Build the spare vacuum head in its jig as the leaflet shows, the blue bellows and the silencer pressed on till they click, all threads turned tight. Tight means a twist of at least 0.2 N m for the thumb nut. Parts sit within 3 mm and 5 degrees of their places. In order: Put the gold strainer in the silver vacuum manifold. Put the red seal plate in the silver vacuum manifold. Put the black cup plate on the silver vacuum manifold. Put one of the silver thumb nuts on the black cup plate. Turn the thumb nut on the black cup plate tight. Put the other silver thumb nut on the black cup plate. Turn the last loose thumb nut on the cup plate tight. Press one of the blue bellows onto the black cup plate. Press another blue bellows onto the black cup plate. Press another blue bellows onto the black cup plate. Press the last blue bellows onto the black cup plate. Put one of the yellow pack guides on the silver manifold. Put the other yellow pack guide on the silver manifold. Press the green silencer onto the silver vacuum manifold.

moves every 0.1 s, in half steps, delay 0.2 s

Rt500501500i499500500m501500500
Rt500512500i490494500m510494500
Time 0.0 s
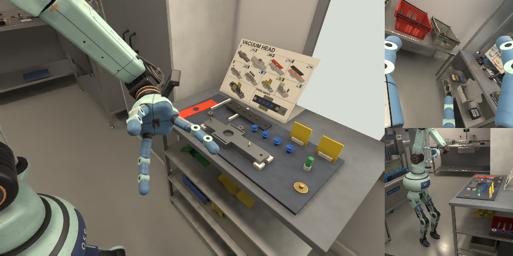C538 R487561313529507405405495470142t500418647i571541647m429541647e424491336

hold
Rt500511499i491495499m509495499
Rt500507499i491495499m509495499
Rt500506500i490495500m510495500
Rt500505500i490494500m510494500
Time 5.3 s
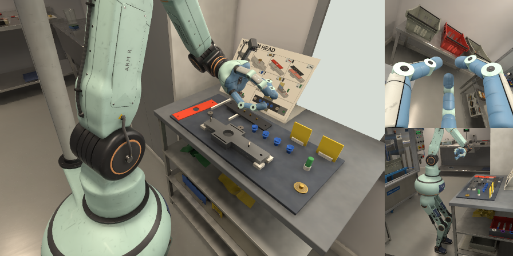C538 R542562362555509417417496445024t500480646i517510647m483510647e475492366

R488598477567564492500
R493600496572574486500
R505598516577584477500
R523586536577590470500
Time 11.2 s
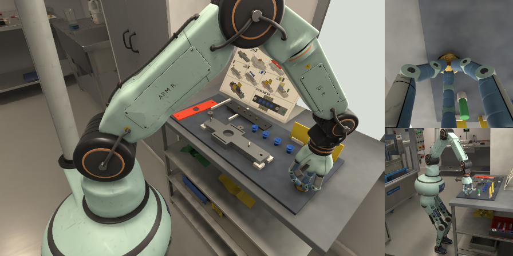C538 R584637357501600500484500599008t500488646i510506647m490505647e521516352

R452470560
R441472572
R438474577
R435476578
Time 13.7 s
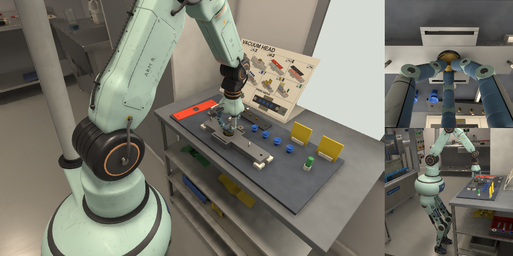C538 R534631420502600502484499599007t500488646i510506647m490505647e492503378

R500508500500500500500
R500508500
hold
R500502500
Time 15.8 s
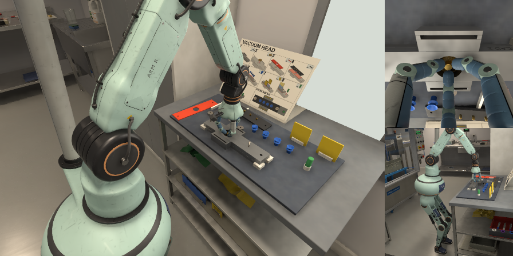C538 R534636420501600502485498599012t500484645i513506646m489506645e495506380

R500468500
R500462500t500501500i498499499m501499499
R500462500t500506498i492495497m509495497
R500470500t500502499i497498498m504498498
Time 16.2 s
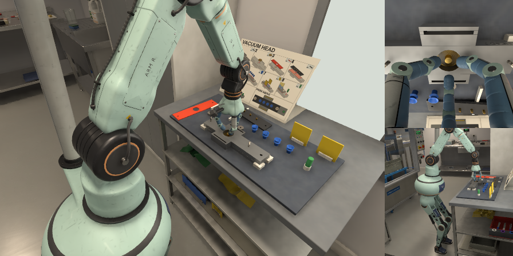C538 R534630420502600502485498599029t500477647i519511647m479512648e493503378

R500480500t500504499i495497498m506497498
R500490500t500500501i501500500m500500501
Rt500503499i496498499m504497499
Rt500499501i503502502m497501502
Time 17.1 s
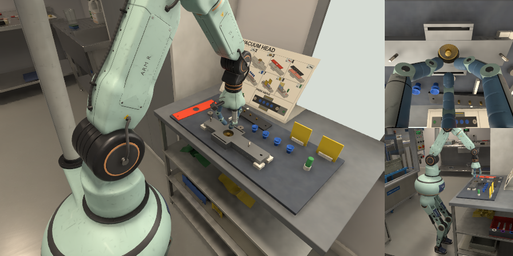C538 R534624420502600502485498599020t500482646i515509646m484509647e490500375

Rt500449498i540523500m456525498
Rt500467496i531518495m472516496
Rt500480494i519511494m480511494
Rt500491496
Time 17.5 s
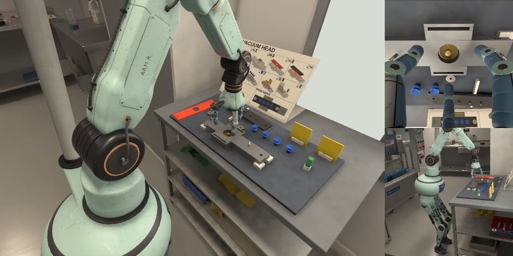C538 R534624420502600502485498599088t500448653i545526653m456526653e490500375

Rt500494498
hold
Rt500498500m499501500
Rt500506500i495497500m506497500
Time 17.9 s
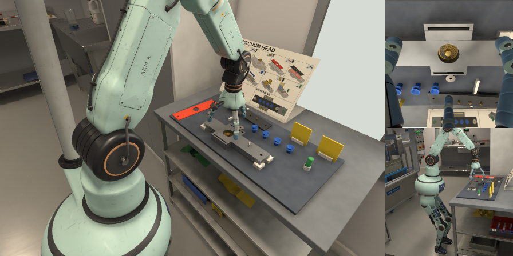C538 R534624420502600502485498599142t500418647i570541647m430540647e490500375

R497494505t500513500i489494500m511494500
R490488517i490494500
R473486547500494500500t500510500i490494500m509495500
R455490576500488500500t500506500i490494500m510494500
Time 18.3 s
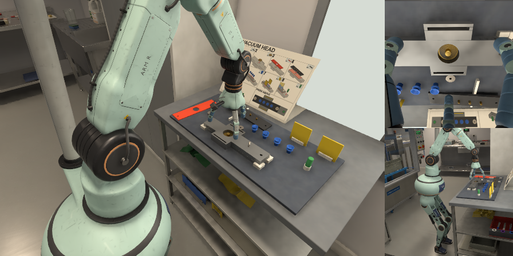C538 R534624420501600502485498599141t500420647i568539647m432539647e489500375

R445498593500484500500t500506500i490494500m510494500
R444506595500482500500t500505500i490494500m510494500
R445510593499478502500t500507500i490494500m510494500
R444514595499476502500t500507500i490494500m510494500
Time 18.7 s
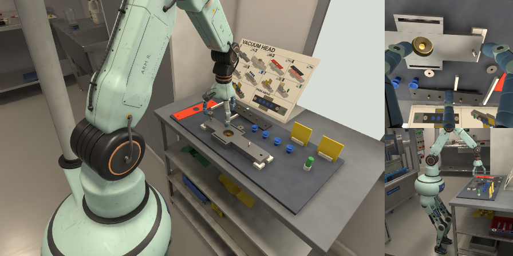C538 R525622435502600502477499597109t500434647i553531647m447530647e486502381

R444516595500476500500t500508500i490494499m510494499
R444518595500476500500t500509499i490494494m510494494
R445522593502478501500t500509500i490494491m511494491
R445526593502480501500t500509500i489494488m512494488
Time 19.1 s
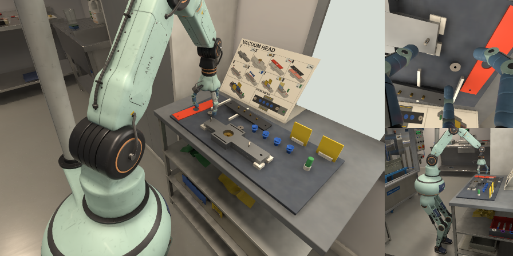C538 R513624455501600500461500592086t500443647i541524647m458524647e484508393

R452530585502482501500t500512495i490494491m510494491
R458532570502486501500t500512492i491495495m508495495
R474528545502492501500t500512489i497499498m502499498
R488518521t500512490i497499499m503499499
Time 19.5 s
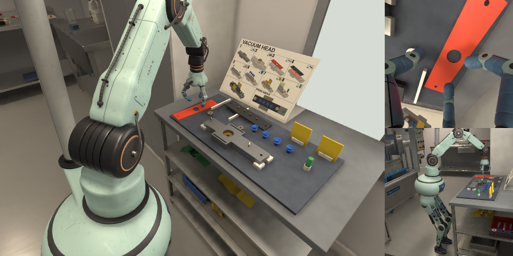C538 R502630475501600500447501585056t500455646i528516635m473516635e480519406

R497510505t500510493
R500504500t500506498m501499499
R500500500500500500500t500496504i495497498m504497498
R500500500t500493503i500499500m500499500
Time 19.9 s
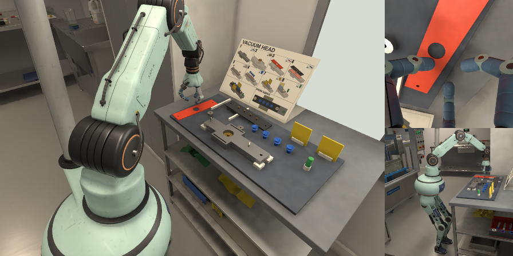C538 R498634481501600500444500583039t500471633i523514633m477514633e479524411

Rt500500498
Ri502501501m499501501
R498508499t500505497
R498520499t500504499
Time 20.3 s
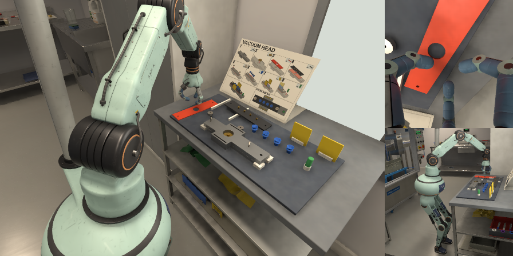C538 R498634481501600500444500583039t500468635i522512632m478512632e479524411

R498530499
R498534499
R498532499
R500528500
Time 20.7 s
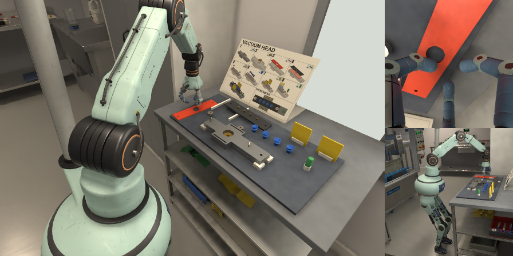C538 R498638481500600500444500583036t500473632i522513633m478513632e479526412

R502522501
R500516500
R500510500
hold
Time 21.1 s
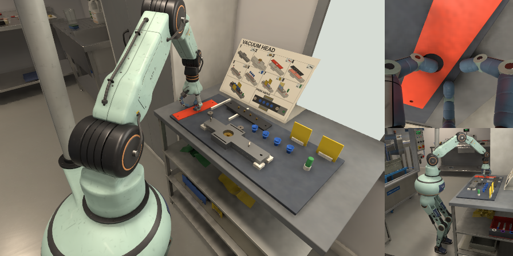C538 R497644481500600500444500583036t500474632i522513633m478513632e480529414

Ri500500501m500500501
Rt500504501i496498501m504498501
hold
Rt500504501
Rt500503500i496498500m504498500
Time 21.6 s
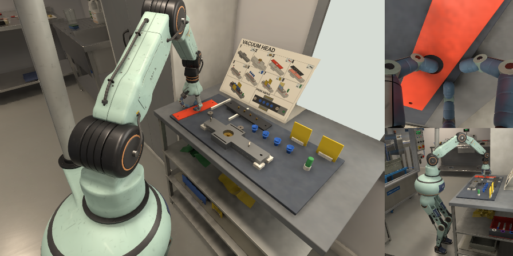C538 R497645481501600501444500583034t500475632i522512632m478512632e480529414

Rt500503500i496498500m504498500
Rt500503500m504498500
Rt500503501i497498501m503498501
Rt500503501i497498501m503498501
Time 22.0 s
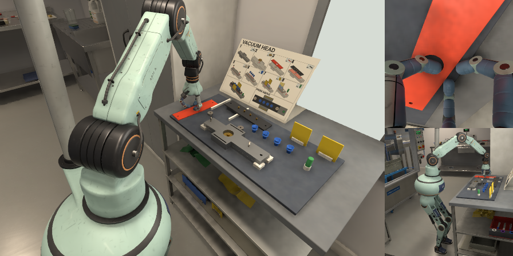C538 R498645481501600501444500583024t500479632i517510632m483510632e480530414

Rt500503501i497498501m503498501
Rt500498500i499499500m504497500
Rt500498500i501500500m504497500
Rm504497500
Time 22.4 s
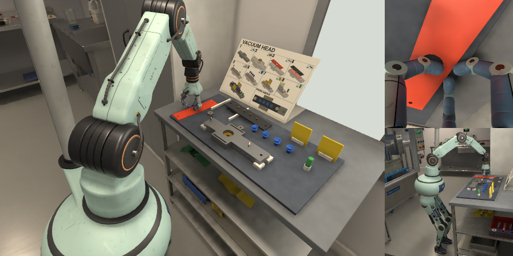C538 R497645481501600501444500583016t500483632i514508632m487508633e480529414

Rm504497501
Rt500502499i498499499m501499499
R499506497t500505498i494497497m503497497
Rt500507497i491495495m505495495
R499502497m506494495
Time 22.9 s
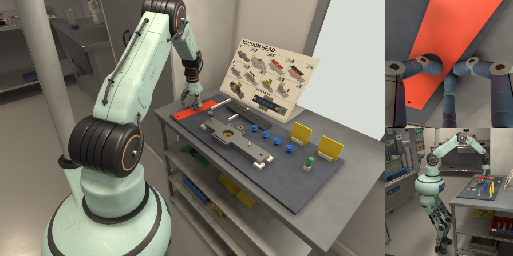C538 R498645481501600501444500583014t500481632i513507632m491507632e480530414

R498498499t500507497
R500492500i498495497
R500488500i499495498m504493496
R500484500
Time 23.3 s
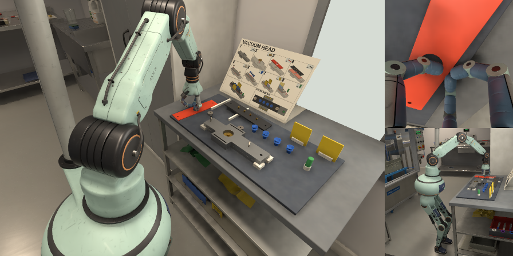C538 R497645481501600500444500583009t500482632i508507630m493507631e480529414

R500482500i497496497m504495496
R500480500
R500478500
R500476500
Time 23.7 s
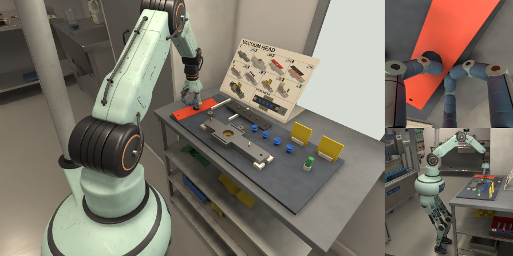C538 R497641481501600500444500583008t500482633i508506629m494506630e480528413

R500474500
R500472500
R500468500
R500470500
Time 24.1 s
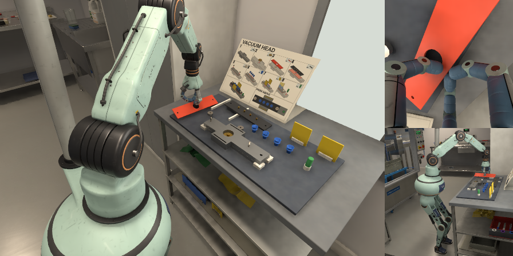C538 R498636481501600500444500583007t500482634i507505628m494505629e479525411

R500474500
R499482502
hold
hold
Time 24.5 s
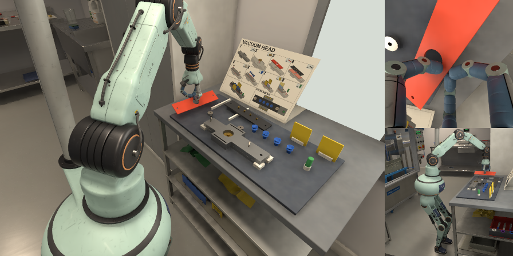C538 R498630481501600501444500583007t500482634i507505628m494505629e478522409

R501500498
hold
hold
hold
hold
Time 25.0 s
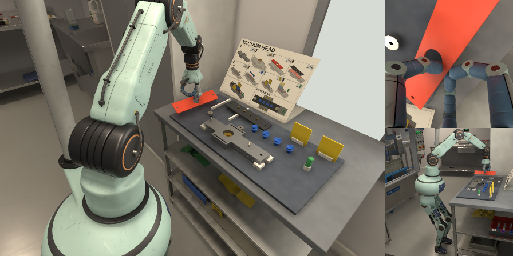C538 R498629481501600501444500583007t500482634i507505628m494505629e478522409

R504492493
R512484484499502502500
R531478458495518504500
R552478433491538508500
R564482419487554511500
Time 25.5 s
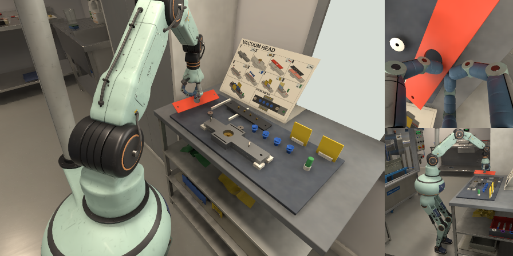C538 R499627478500600500446500584007t500482634i507505628m494505629e479520407

R567488414482566511500
R566494416478572510500
R567498414473576510500
R567502414470578508500
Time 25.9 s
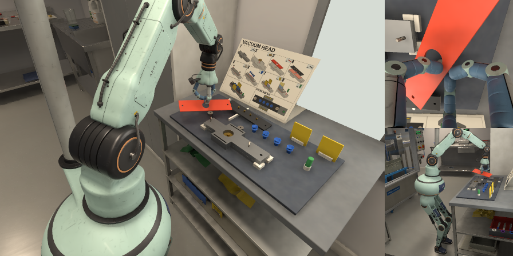C538 R511624463491599493480505598007t500482634i507505628m494505629e486516400

R567504414467578506500
R566506416466572504500
R567510414465566501500
R561516422470554499500
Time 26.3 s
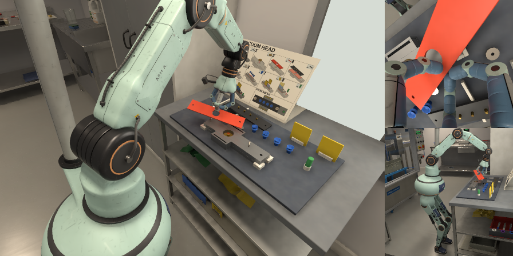C538 R525624443477596482535526590007t500482634i507505628m494505629e497518395

R551522435478540499500
R533520459485522498500
R514516480492510498500
R503508495
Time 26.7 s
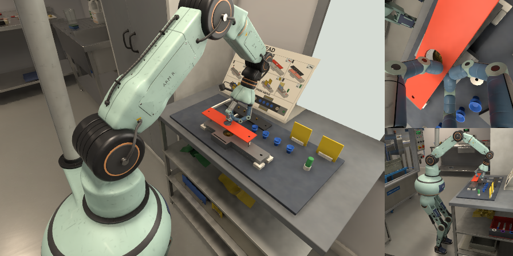C538 R539628425466590473568543559007t500482634i507505628m494505629e507523391

hold
hold
hold
hold
hold
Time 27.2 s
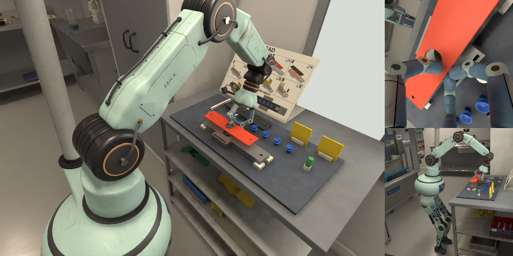C538 R539630424467590472570543557007t500482634i507505628m494505629e508525391

R499500502
hold
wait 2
R500504500498502503500
R500510500495502504500
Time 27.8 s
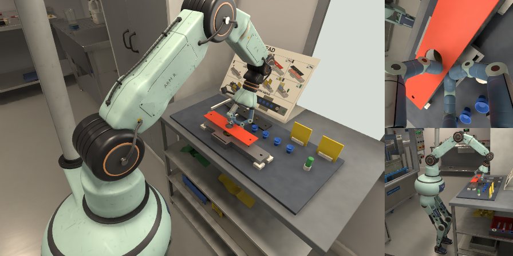C538 R539630424467590472570543557007t500482634i507505628m494505629e508525391

R502512501
R502510501499500502500
R500508500
R498508499
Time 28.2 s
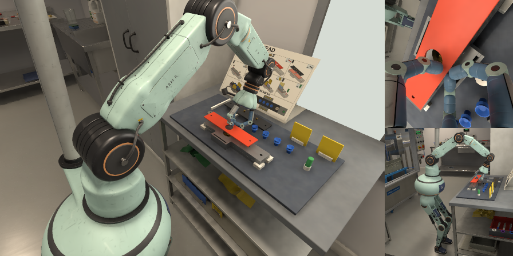C538 R539632424465589471570546555007t500482634i507505628m494505629e509527392

R500506500
R500502500
hold
hold
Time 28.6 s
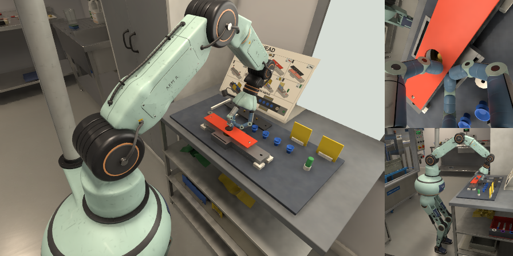C538 R539633424464589471569546555007t500482634i507505628m494505629e510528393

R500504500498500499500
R500510500
R500510500497500501500
R502508501
R502508501
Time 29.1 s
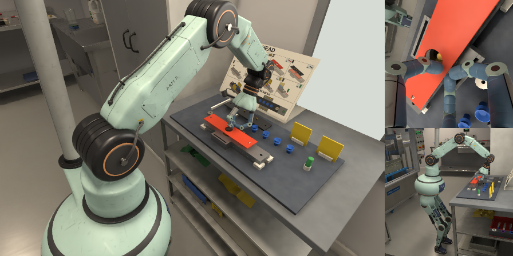C538 R539634424465589470570546555007t500482634i507505628m494505629e510529393

R500506500
hold
hold
R498500499509500489500
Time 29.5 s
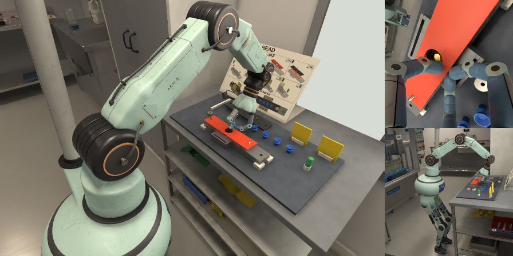C538 R539636424464588469569547554007t500482634i507505628m494505629e511531394

R497500498519500479500
R495498497524500474500
R497498498522500473500
R497500498521500475500t500509495i496496498m505495497
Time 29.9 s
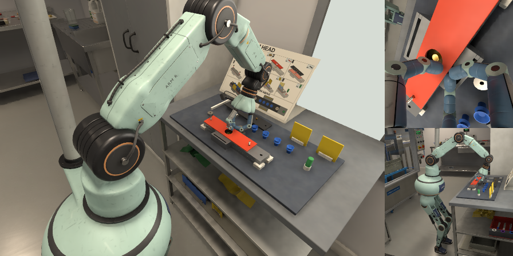C538 R539636424471593475573538557007t500482634i507505628m494505629e508525392

R497500498518500480500
R498500499511500488500t500506496i499497499m501496498
Rt500501499i505502502m494500501
Rt500497500i510507504m489503502
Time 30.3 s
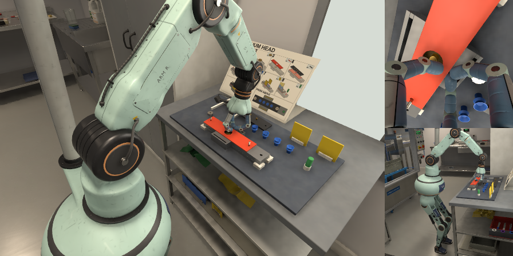C538 R539637424488599490578515561007t500483633i507505629m495507630e502515386

Rt500496499m488503502
Rt500497500m491503502
Rm496501501
Ri501501500
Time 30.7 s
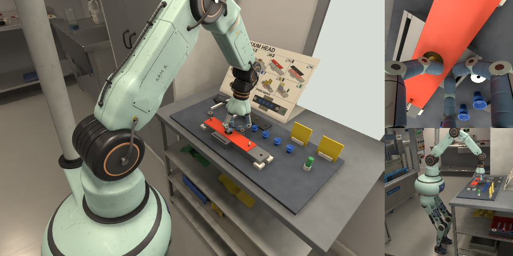C538 R539637424490599492578513562018t500481633i514508632m486509632e501514385

R500498500
R500494500
R501488498501500498500
R499474497509500489500
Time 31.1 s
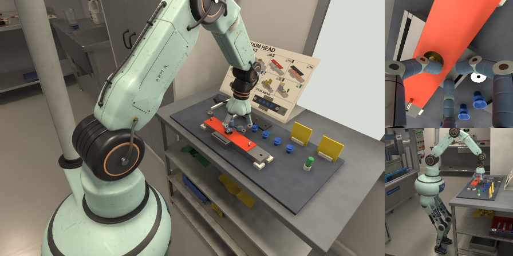C538 R539636424490599492578513562024t500480633i517510633m482510633e501514385

R498460499515500481500
R498456499512500486500
R498462499506500494500
R500472500
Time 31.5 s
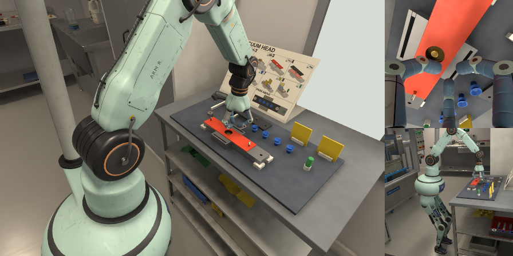C538 R539630424499600499578501562024t500480633i517510633m482510633e497508381

R502482501
R500492500
R500498500
hold
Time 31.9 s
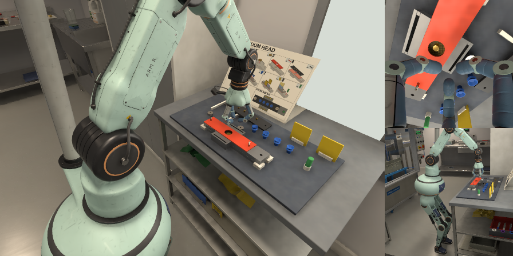C538 R539625424501600500578499562024t500480633i517510633m482510633e493504378

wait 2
Rt500493506i507504506m494503506
Rt500478513i523513515m477513515
Rt500453515i539522515m462522515
Rt500451509i545526508m455526508
